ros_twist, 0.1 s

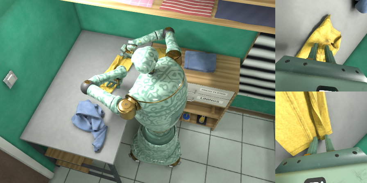R 571 -242 34, 47 10 -88, 86 16 48, 25. L 450 61 43, 41 32 -85, 68 51 52, 25. Base. Camera -374 668 1501, 36 -40 -84, -78 -63 -2

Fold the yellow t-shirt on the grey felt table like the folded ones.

right_twist: {linear: {x: -0.021, y: -0.005, z: 0.033}, angular: {x: -0.07, y: 0.25, z: 0.00}}
right_gripper: {position: 0.025}
left_twist: {linear: {x: -0.015, y: -0.012, z: 0.034}, angular: {x: -0.17, y: 0.26, z: -0.15}}
left_gripper: {position: 0.027}
cmd_vel: {linear: {x: 0.000, y: 0.000}, angular: {z: 0.00}}
